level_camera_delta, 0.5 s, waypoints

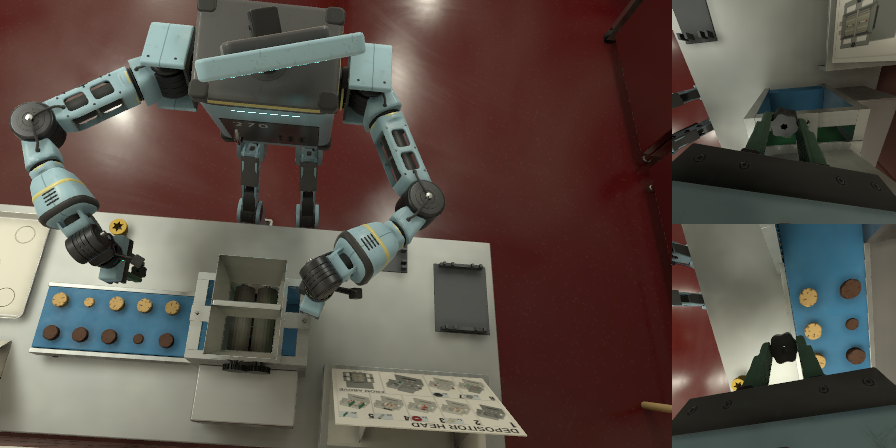R -428 1290 419, 25 97 2, -2 2 -100, 34. L 42 1217 324, 0 100 0, -37 0 -93, 34. Base. Camera 1506, 7 91 40, 100 -7 0

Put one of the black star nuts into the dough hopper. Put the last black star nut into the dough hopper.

R585439439499438498466 L471500467504484508466 B500500500
